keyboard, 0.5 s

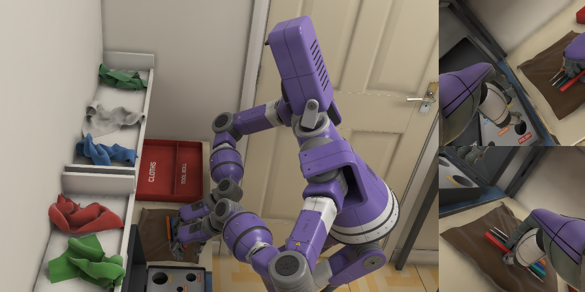R 0 1280 1224, -23 97 -6, -94 -24 -24, 9, tips 15 33 125, 21 57 125, 4 56 126, -13 51 122. L 20 1192 1068, 0 100 0, 100 0 -6, 30, tips 16 -24 125, 21 -69 125, 4 -69 125, -13 -70 122. Base. Camera 1305, 6 59 80, 100 -9 0

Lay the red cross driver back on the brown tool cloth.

R> z10 thumb 0 -9 1 index 0 8 1 middle 0 10 1 ring 0 9 0
